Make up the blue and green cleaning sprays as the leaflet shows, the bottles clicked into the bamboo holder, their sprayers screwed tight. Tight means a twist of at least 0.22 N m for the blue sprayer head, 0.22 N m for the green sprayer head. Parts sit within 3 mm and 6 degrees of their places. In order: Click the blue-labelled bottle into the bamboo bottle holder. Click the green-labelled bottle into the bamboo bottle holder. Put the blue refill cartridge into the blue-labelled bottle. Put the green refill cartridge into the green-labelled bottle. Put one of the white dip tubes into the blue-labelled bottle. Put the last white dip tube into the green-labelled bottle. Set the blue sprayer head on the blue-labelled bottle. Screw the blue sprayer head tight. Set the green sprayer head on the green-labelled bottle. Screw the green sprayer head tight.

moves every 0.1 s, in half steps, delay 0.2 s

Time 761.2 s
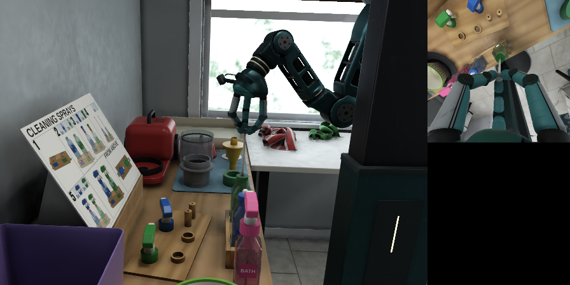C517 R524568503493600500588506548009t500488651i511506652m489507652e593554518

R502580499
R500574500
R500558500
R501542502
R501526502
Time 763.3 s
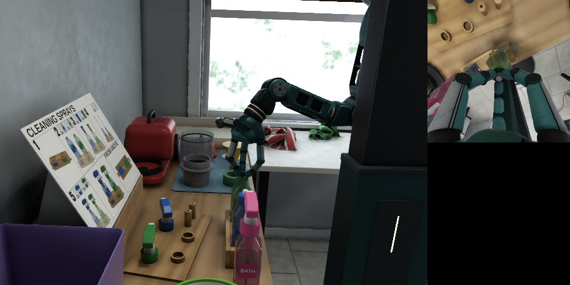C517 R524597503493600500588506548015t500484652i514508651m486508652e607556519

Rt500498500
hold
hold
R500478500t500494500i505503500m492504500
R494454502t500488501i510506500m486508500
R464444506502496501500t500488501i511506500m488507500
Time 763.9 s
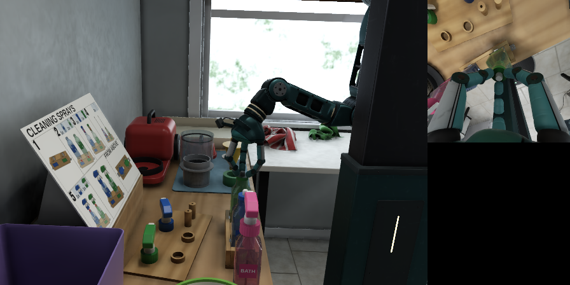C517 R524596503493600500588506548023t500480652i517510652m484510652e607556519

R433450513502490501500m493504500
R410458519501488504500m498501500
R398468522501486504500
R392482522502486506500
R392494522504484505500
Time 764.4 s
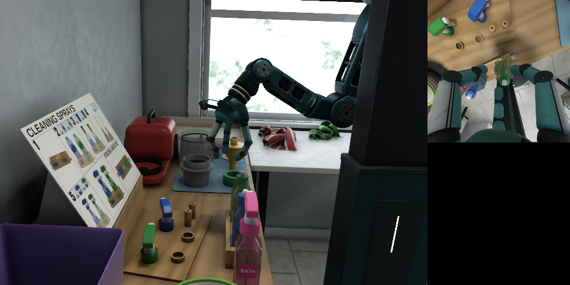C517 R509584506491600501584507554050t500467653i529517652m471517652e593554519

R394508522502484508500
R396520523502482508500
R402532521502484506500
R410534519502486506500
R432528515502488506500
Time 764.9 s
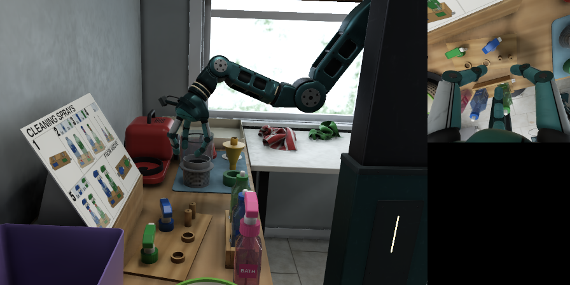C517 R481585512486599502574509566050t500467653i529517652m471517652e569544521

R455518511502492506500
R480510503
hold
hold
R500500500
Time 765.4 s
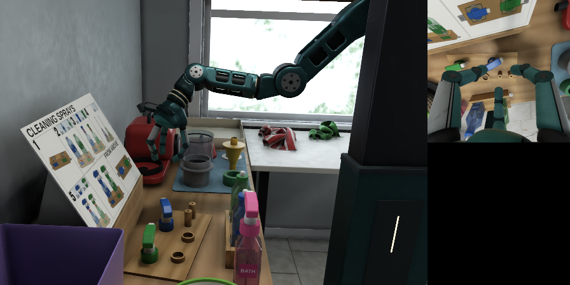C517 R467590515484599502569510571050t500467653i529517652m471517652e555535523

hold
R500504500
R500516500e500516500
R502534499e500534500
R502546499e498542501
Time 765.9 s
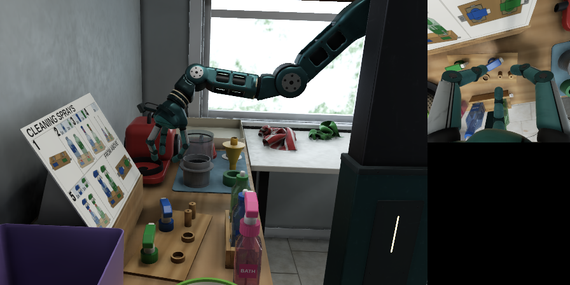C517 R467591515483599502569511571050t500467653i529517652m471517652e555535523

R500552500e498540501
R500548500e498540501
R500542500e500540500
R500536500500498500500e500540500
R500536500e498542501
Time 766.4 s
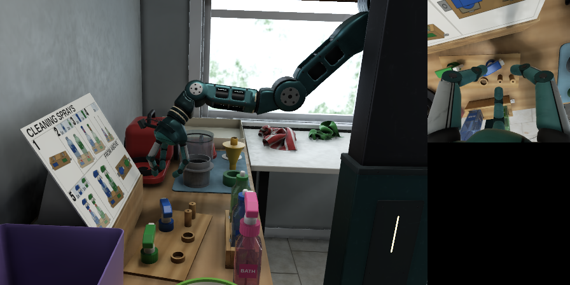C517 R467603515483599501569511571050t500467653i529517652m471517652e555544523

R500530500e500544500
R500516500e500528500
hold
hold
hold
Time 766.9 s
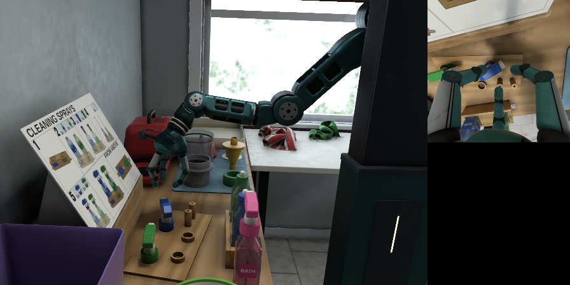C517 R467610515483599501568511572050t500467653i529517652m471517652e555555523

hold
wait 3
R501518502
R501536502
R500546500
R500544500499500502500
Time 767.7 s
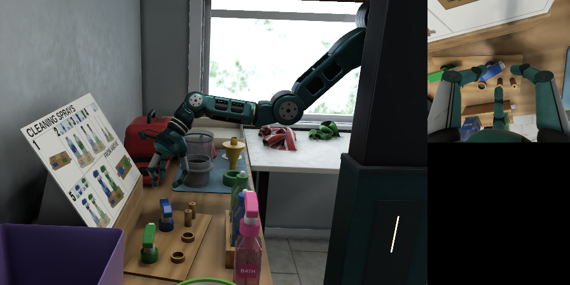C517 R467612515483599501569511572050t500467653i529517652m471517652e555554523

R500542500
R502540499
R500536500
R500532500
R500518500
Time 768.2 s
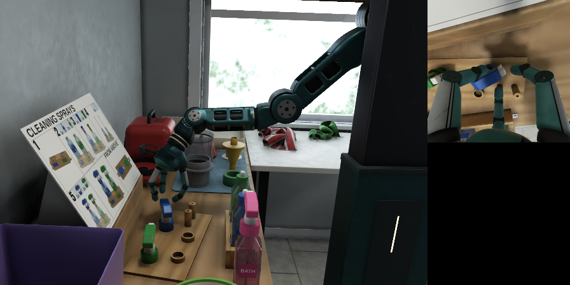C517 R467623515483598501568511572050t500467653i529517652m471517652e554553523

hold
R500500500
hold
hold
Rt500503500i498499500m502499500
Rt500506500i496498500m504498500
